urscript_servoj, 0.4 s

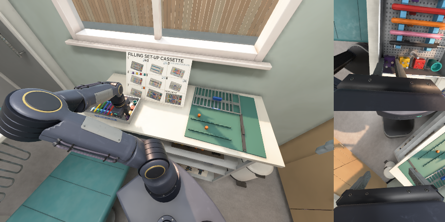R joints -16 13 10 77 -20 99 25, 412 -167 310, 0 0 -100, 0 100 0, 110. L joints -20 -32 -82 114 -48 59 -96, 85 544 28, 0 0 -100, 79 61 0, 29. Torso joints 414. Base. Head 52 52. Camera 18 60 621, 39 49 -78, 78 -62 0
servoj([-0.2780, 0.2230, 0.1829, 1.3379, -0.3568, 1.7359, 0.4280]) # right
rq_move(0) # right
servoj([-0.3561, -0.5669, -1.4296, 1.9924, -0.8457, 1.0345, -1.6739]) # left
rq_move(188) # left
set_torso([0.414])
set_base([0.000, 0.000, 0.0000])
set_head([0.8993, 0.9011])

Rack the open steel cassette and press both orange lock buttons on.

servoj([-0.3689, -0.5689, -1.4491, 1.9981, -0.8557, 1.0207, -1.6672]) # left
rq_move(209) # left
